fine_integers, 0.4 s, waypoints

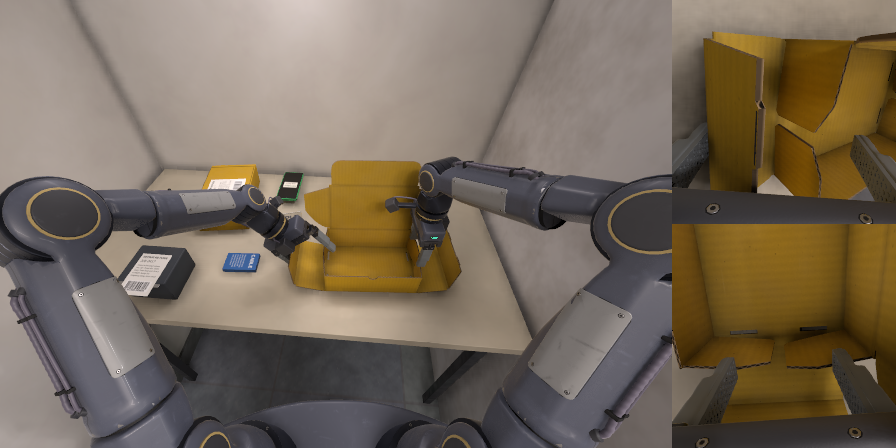R 492 -207 83, 1 0 -100, 100 1 1, 77. L 492 60 54, -2 -62 -79, -2 -79 62, 110. Base. Head 0 46. Camera 53 1 630, 69 0 -72, 0 -100 0
49197,-20733,8312,22082,22289,65,7674,49160,5960,5444,24788,-296,-109,11000,0,0,0,-5,8040

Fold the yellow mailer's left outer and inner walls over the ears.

48807,-20709,7096,22122,22332,20,7829,49118,3362,9448,23988,-289,-107,11000,1,6,-1,-3,8038
